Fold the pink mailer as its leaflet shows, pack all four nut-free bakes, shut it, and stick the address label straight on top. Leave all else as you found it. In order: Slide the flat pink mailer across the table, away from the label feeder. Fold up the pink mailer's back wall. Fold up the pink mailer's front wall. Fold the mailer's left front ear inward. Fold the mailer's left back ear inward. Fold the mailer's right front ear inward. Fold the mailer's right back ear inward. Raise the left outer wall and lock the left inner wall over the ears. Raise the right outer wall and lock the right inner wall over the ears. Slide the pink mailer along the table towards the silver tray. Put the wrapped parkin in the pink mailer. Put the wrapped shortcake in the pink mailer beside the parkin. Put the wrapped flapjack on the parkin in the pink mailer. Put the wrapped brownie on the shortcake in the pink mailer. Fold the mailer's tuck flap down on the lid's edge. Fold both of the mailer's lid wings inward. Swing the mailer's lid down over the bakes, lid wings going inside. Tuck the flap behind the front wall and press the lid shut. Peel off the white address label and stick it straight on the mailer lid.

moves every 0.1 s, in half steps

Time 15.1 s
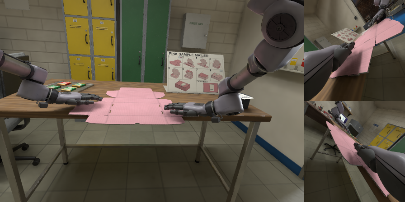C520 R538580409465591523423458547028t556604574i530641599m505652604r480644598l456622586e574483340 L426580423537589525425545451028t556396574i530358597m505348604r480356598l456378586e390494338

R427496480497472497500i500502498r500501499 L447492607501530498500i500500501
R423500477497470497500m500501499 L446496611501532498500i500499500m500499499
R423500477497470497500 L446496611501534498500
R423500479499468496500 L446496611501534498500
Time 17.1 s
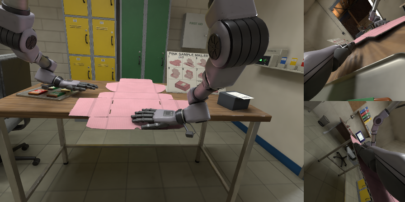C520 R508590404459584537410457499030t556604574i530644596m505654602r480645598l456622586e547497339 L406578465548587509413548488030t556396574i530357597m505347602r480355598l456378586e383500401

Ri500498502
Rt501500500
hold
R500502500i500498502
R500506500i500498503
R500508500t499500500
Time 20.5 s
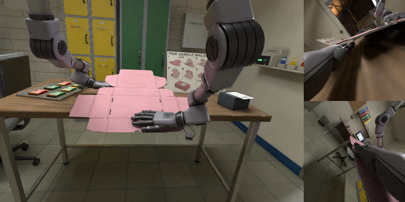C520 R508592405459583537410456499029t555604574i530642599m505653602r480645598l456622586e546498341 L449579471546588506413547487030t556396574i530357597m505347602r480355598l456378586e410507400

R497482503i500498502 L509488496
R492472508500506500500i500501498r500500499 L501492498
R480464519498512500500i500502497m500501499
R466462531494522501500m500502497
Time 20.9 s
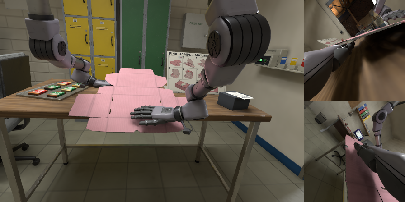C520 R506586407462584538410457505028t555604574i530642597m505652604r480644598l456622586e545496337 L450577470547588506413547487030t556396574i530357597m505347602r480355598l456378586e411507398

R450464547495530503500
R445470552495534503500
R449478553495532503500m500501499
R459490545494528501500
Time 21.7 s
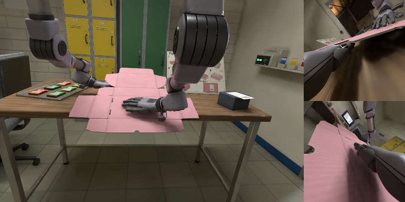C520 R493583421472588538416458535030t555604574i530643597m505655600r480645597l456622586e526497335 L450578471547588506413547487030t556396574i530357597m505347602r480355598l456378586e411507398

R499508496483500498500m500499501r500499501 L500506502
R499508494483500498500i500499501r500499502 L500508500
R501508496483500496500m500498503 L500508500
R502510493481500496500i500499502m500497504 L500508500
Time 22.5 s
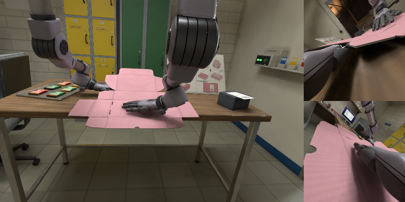C520 R493585418472594518416467543032t555604574i530645596m505657598r480648594l456623585e523498338 L450582471546588506413547487029t555396574i530357597m505347602r480355598l456378586e411506401

R501512494486500493500i500499501m500495506r501495506 L500504498500500502500
Rr501494507l500501499 L500500498
Ri500498503m500494507
Ri500497503m500493508r501493508
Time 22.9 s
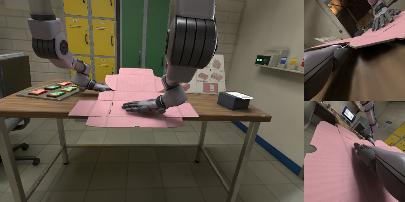C520 R493585418472595516416468544032t555604574i530645595m505657598r480647594l455624584e522498338 L449582470546589506412546487029t555396574i530357597m505347602r480355598l456378586e411506401

Ri500496504m500492509r501493508
R501516496m500491510r501492508
R501522496m500490510
R503524495m500490510r501493508
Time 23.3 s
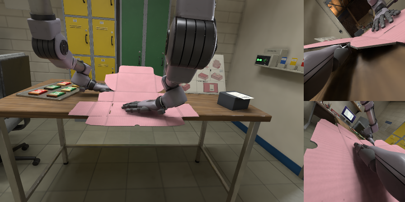C520 R493585418472595516417467544031t555604574i530644596m505655599r480646596l455624584e522499339 L449582470546589506412546487029t555396575i530357597m505347602r480355598l456378586e412507401

R502522493m500490511
Rm500491510r501493508
R502518493m500490510 Lt500499499
Ri499496505m500488512r501492508
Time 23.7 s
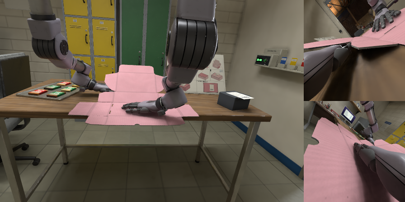C520 R493586418471594517417466544031t555604574i531645595m505655599r480646596l455624584e523499339 L450582470545589507412546487029t556396574i530357597m505347602r480355598l456378586e412507401

hold
Ri499495506m500489511r501492509
R504520493i499494507m500489512r501492509 L502492493498500500500t501500500
R504524493r501491509 L504480481499500502500
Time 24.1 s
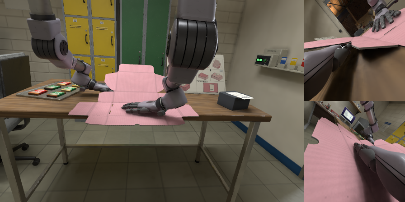C520 R493586418470594517417466544031t555604574i531645595m505656599r480646596l455624584e523499339 L450581470544589507412545487029t556396574i530357597m505347602r480355598l456378586e412507400

R504526493r501491509 L509472469497500505500t501500500
R504526493i499493508m500487514 L512470462498500507500t500500499
R504528493m500486514r501490510 L515472461498500507500t503501500
R504528491i499492509m500485515 L515474459498500507500t504501500
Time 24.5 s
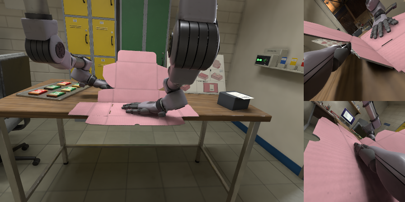C520 R493587418469593518417464543032t555604574i531646594m505656599r480646595l455624584e524499340 L451576464540591506410541487028t552395574i530357597m505347602r480355598l456378586e414509389

R504528491i499491510m500484516r501489511 L515478457
R504530491t499500500 L512484454499500504500
R504530491i499490511m500483517 L507492453499500504500t502501500
Rr501489512 L507496451499500504500t503501500
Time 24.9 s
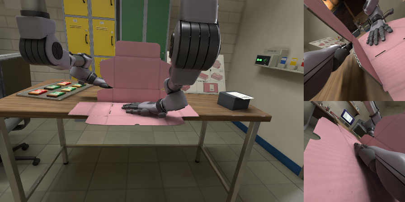C520 R492587419468593518418463543032t555604574i531646594m505656599r480646595l455624584e525500340 L453573457538592505409538486028t552395574i530357597m505347602r480355598l456378586e418509379

R504532491i499489512m500482518 L504502450499502504500t504501500
Rt501500500m500481518r501488513 L505508452501502504500t506502500
Ri498488512 L503514454501502504500t506502500
L502518458499500506500t507503500
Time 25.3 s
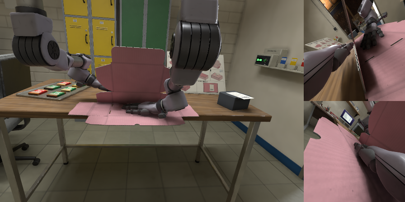C520 R492588419467593519418462543032t555604574i531645594m505656599r480646596l455624584e525500341 L454573448536593505408536486028t552395574i530357597m505347602r480355598l456378586e420509371

Rt500500501i498487513m500480519r502487513 L501518463t507503500
R505532488m500479519 L501518471t509503500
Rr502486513 L501514479500502502500
Rt501500500i498486514m500478520 Lt509503499
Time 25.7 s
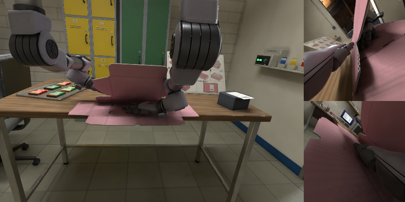C520 R492587419467592519418462542031t555604575i531645595m505655600r480646596l455624584e526500340 L454576443534594504407534485028t553395574i530357597m505347602r480355598l456378586e421508367

Rt502499500 L499506488t508503499
R505534488i498486514m500477520
Ri498485515 L500504492502502501500t511504500
R505532488t500500499r502486513 Lt510504500
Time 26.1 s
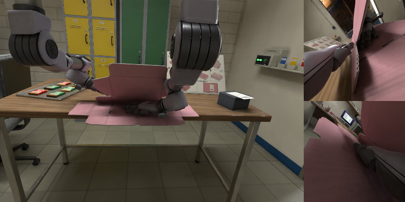C520 R492587419467592519418462542031t556604575i531645595m505655600r480645597l455624584e526500341 L454576443534594504407534485028t553395574i530357597m505347602r480355598l456378586e421508367

Ri498484515m500476521 Lt511504500
Ri498484515 Lt512505500
Ri498484516m500476521r502486513 Lt511505500
Rt500500501i498484516m500475521 Lt512505500
Ri498483516 Lt513506500
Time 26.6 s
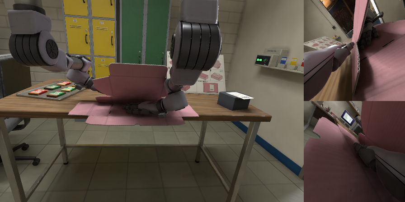C520 R492587419467592519417462542031t556604574i530645595m505655600r480645597l455624584e526500340 L454576443534594504407534485028t553395575i530357597m505347602r480355598l456378586e421508367

R505532486i498485515r502486513
Rm500474521 Lt513506499
Rm500474521r502486513
Ri498485514 Lt511504499
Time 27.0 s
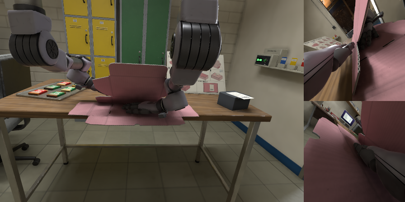C520 R492587419467592519418462542031t556604575i530644596m505654601r480644597l455624584e526500340 L454576443534594504407534485030t554396574i530357597m505347602r480355598l456378586e421508367

Rm500474521 Lt512504499
Ri498485514
Ri498484514m500474521
Ri498483515 Lt512505500
hold
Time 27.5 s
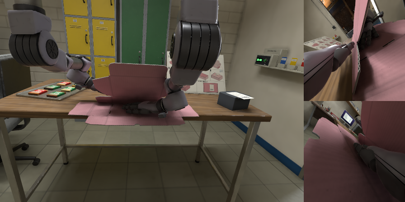C520 R492587419467592519418462542030t556604575i530644596m505654601r480644598l455624584e526500340 L454576443534594504407534485029t555396574i530357597m505347602r480355598l456378586e421508367

Ri498483515m500474522
Lt512506500
Rr502487513
R505532486i498483515m500474521
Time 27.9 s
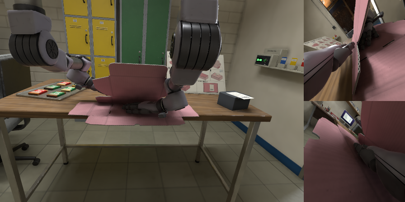C520 R492587419467592520418462542030t556604575i530643596m505654602r480644598l455624584e526500340 L454576443534594504407534485030t555397574i530357597m505347602r480355598l456378586e421508367

Lt513505499
Ri498483515r501488512 Lt511504500
hold
L501502494
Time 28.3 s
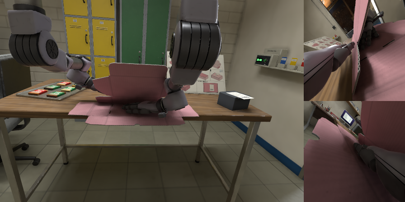C520 R492587419467592520418462542030t556604575i530643597m505653602r480644599l455624584e526500340 L454576443534594504407534485029t555396574i530357597m505347602r480355598l456378586e421508367

Rm500474520r501490510 L499496504t511505499
L498490517504502499500
L498486525503502497500t510504499
R507534488r501490509 L499488529t502501500
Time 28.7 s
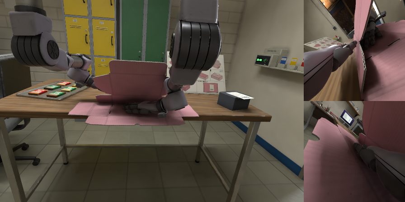C520 R492587419467592520418462542029t556604575i530643597m505653602r480644599l455624584e525500340 L454574447535594505408535486033t564400574i530357597m505347602r480355598l456378586e420508369

L499490531501502496500
Rr501491508 L497494532
Rr501489509 L497498532501500498500t498499500
Rm500475520r501490509 L497500532501500498500t497498500
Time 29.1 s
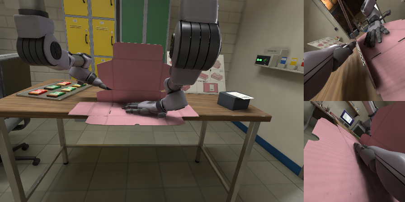C520 R492587419467592519418462542029t556604575i530643597m505653602r480643598l455624584e526500340 L453573454537593505408537486032t561399574i530357597m505347602r480355598l456378586e419509376

L497504532501500496500t496498500
Ri498484514r501489510 L499506529t499500500
L496508528501500498500t499500500
L497510521501500498500
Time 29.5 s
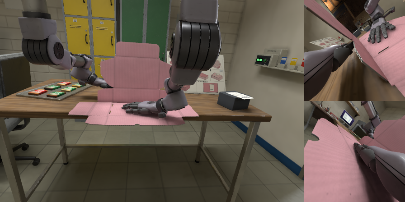C520 R492587419467592519418462542029t556604575i530643597m505653602r480643599l455624584e525500340 L452574461539592506409540486031t558397574i530357597m505347602r480355598l456378586e417509383

Ri498485514 L494510518t498499500
Rm500476520r501490510 L495510514500500498500
L497510513t498499500
L497510513
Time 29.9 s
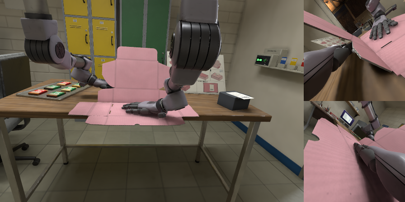C520 R492587419467592519418462542030t556604575i530643597m505653602r480644598l455624584e525500340 L451576464540591505410541486030t556396574i530357597m505347602r480355598l456378586e415509388

Rm500476520r501491509 L497510513501500498500
L496508509
Rr501492509
Ri498485514 L500502500
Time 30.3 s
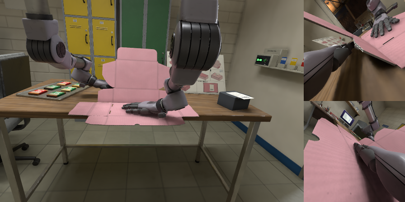C520 R492587419467592519418462543030t556604575i530643597m505654602r480644598l455624584e525500340 L451577466541591506410542487029t556396574i530357597m505347602r480355598l456378586e414508391

Rr501492508
Rm500475520
Rr501493507
Ri498485514r501492508
L501502498
hold
Rm500476519
Rr501492507 L501500498
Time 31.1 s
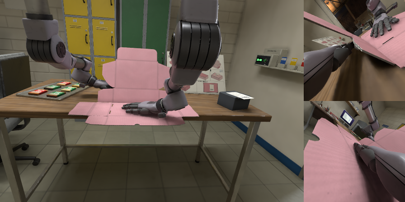C520 R492587419467592519418462543030t556604575i530643597m505653602r480644598l455624584e525500340 L451577466541591506410542487029t556396574i530357597m505347602r480355598l456378586e414508391

Ri498485513
R507532488 L498502499
R507522488488500484500r501492508 L464506503503492505500
R507510488490500486500i498485513r501493507 L421510506509484510500
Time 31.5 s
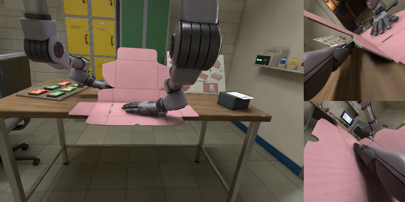C520 R492586419466592519418462542028t556604575i530641599m505651604r480642600l455624584e525500340 L446578467538592509410539484029t556396574i530357597m505347602r480355598l456378586e413509390

R507500488493500487500m500476519 L396512502511480512500
R509494487494500491500i498488510 L395510498513480511500
R511490487494498493500i499491508r500498502 L394508488513480511500
R510488489497498495500m500481513r500503497 L397506475513480509500
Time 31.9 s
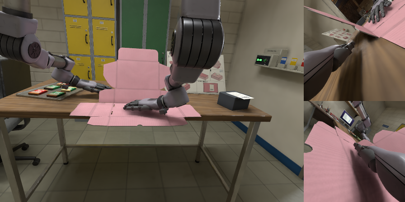C520 R493582418467593518418462542017t556604575i529631608m505641614r481637604l455624584e525498338 L423579466529593522410534474029t556396574i530357597m505347602r480355598l456378586e398507382

R510486491i499495504m500485510r499506495 L407502456510480508500
R513484493499498496500i500505496m500491506r499506494 L420500439508480506500
R519480495499496496500i501512489m500496503r500504496 L440498420505482503500
R524478496497494497500i502513488m500502499 L462498408504486501500
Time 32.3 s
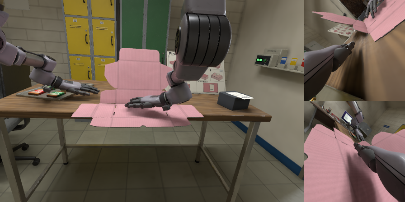C520 R496578417468593517416464541016t556604575i530637603m505632620r480644598l455624584e527497335 L408579453522593530413532464029t556396574i530357597m505347602r480355598l456378586e383502366

R530474497497494495500m500512491 L484496397500488498500
R536472496497492495500i500504496m500515488 L501492391496490493500
R540470495497492495500m500514489 L515490392494490491500
R543468498497492497500m500511490 L524488395493492489500
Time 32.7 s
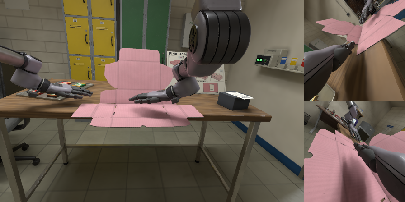C520 R503572416470595513413467537027t556604575i530643597m505649607r480644598l455624584e534495333 L408577431524593529417535456029t556396574i530357597m505347602r480355598l456378586e376492347

R547468497497490497500m500506493 L533484398491492488500
R549466497497490495500m500503496 L536480399489492488500
R549466497497490495500 L538478400489492488500
R544468496497490495500 L537478405489494488500
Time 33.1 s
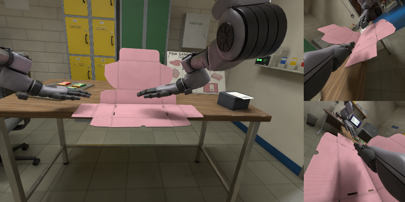C520 R513565415473596509410471532030t556604575i530643597m505653602r480644598l455624584e548492333 L416572410530592524423538449029t556396574i530357597m505347602r480355598l456378586e375482332

R530480497 L526484436494496491500
R512492499
hold
R499500502
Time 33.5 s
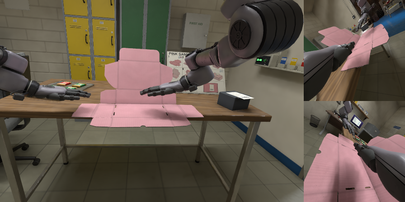C520 R516563415473596508409472530030t556604575i530643597m505653602r480644598l455624584e554490333 L418571404532592522425539447029t556396574i530357597m505347602r480355598l456378586e375478327

hold
hold
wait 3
Rt502499500i500499502
Rt517484509i499491509m500495505r500499501
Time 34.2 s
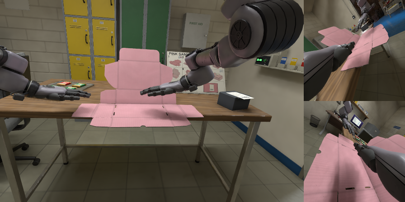C520 R516563415473596508409472530030t556604575i530643597m505653602r480644598l455624584e555490333 L418571404532592522425539447029t556396574i530357597m505347602r480355598l456378586e375478327

Rt522455528i498483517m500481516r501490509l501497504
Rt503426543i496468523m500471519r502483514l502492509
Rt461410542i497476517m500462517r503468520l503485515
Rt444429525i498479511m500472509l503485513
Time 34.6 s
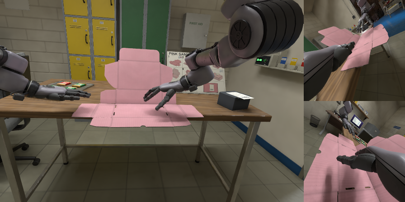C520 R516563415473596508409472530069t565534618i527613621m505623622r482626613l457616593e554490333 L418571404532592522425539447029t556396574i530357597m505347602r480355598l456378586e375478327

Rt452453505m500483503r502482509
Rr501492503l501495504
Rt490490497m500498500l501496503
Rt496497499
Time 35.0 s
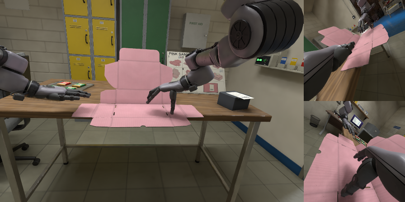C520 R516563415473596508409472530096t517489623i526605624m505607625r484607621l460605601e554490333 L418571404532592522425539447029t556396574i530357597m505347602r480355598l456378586e375478327

B497498501
B488494504
B475488507
L502502493 B463481511
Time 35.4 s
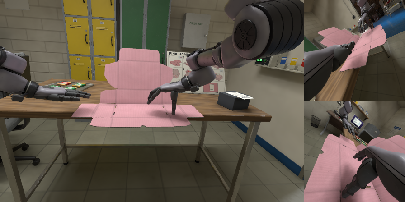C520 R517563411473596508409472529096t515488623i526605624m505607625r484607621l460603603e557490329 L420571400532592523425539447029t556396574i530357597m505347602r480355598l456378586e378478322

B453476514
B447472517
B442470518
B441469518
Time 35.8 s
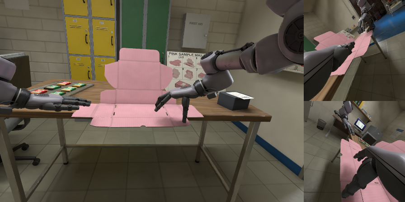C520 R527563392473596507407472525096t515488623i526605624m505607625r484607621l460603603e570490312 L430571376531592524428539443029t556396574i530357597m505347602r480355598l456378586e391478297

B443471517
B448473516
B455477513
B466483510
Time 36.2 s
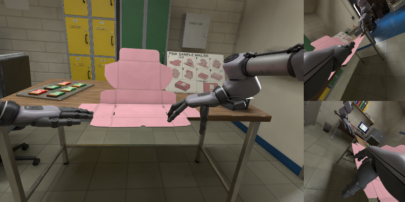C520 R538563372473596505406472521096t515488623i526605624m505607625r484607621l460603603e584490295 L441571352530592525430539440029t556396574i530357597m505347602r480355598l456378586e406478272

B478489507
B490495504
hold
hold
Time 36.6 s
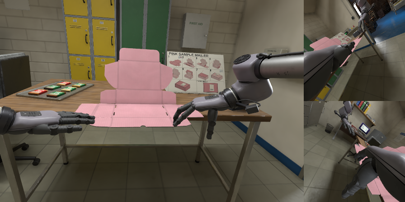C520 R540563367473596505406472520096t515488623i526605624m505607625r484607621l460603603e588490290 L444571345530592526431539439029t556396574i530357597m505347602r480355598l456378586e410478265

hold
hold
hold
hold
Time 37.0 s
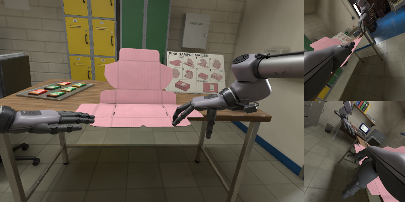C520 R540563367473596505406472520096t515488623i526605624m505607625r484607621l460603603e587490291 L444571346530592526431539439029t556396574i530357597m505347602r480355598l456378586e410478265

hold
hold
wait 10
R483502541500490492500 L533522511500502500500
R464504583500480484500 L567546521500504500500
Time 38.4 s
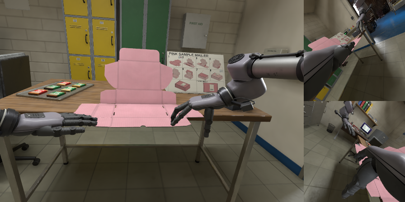C520 R538564372476597504404475516096t515488623i526605624m505606625r484607621l460603603e584493293 L448574347530592526430539440029t556396574i530357597m505347602r480355598l456378586e414480265

R457502611500476482500 L584556531500506500500
R454504610499474480500 L583558530500506500500
R455504603499474480500 L582556526500506500500
R454504601499476480500 L582556526500506500500
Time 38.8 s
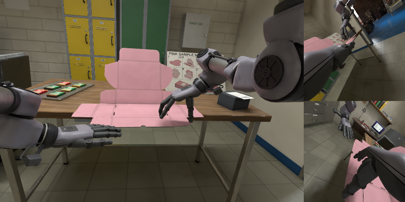C520 R529565394489599500401489498096t515488623i526605624m505606625r484607621l460603603e561507315 L465586353531592525428539443029t556396574i530357597m505347602r480355598l456378586e436493272

R460504606500478484500 L581556530498506500500
R465508605501482485500 L574552534498506500500
R472514605500488490500 L567546538500506500500
R476516605 L553538549500506500500
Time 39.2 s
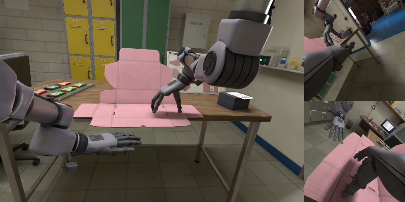C520 R523567415498600499401498486096t515488623i526605624m505606625r484607621l460603603e546508341 L480596360531592523425539446029t556396574i530357597m505347602r480355598l456378586e451500284

R480520607501498498500 L534528564500506500500
R485518602 L518518574500506500500
R491510564 L504508550
R497504521
